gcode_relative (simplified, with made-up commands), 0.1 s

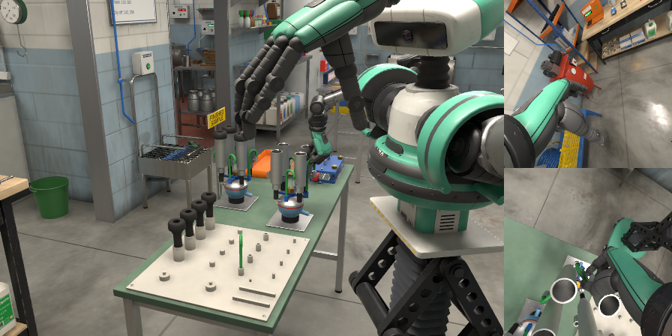R 97 -639 248, 42 -47 -78, -65 44 -62, 0, tips 15 35 125, 16 55 126, 7 44 69, -10 41 60, -21 40 55. L 381 458 669, 0 1 -100, -100 0 0, 96, tips 15 12 123, 21 -106 124, 4 -106 125, -13 -107 122, -28 -104 102. Base. Camera 486 902 780, -11 -94 -34, -99 11 -1

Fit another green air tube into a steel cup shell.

T1 G91 G1 X-0.1 Y0.1 Z-2.0
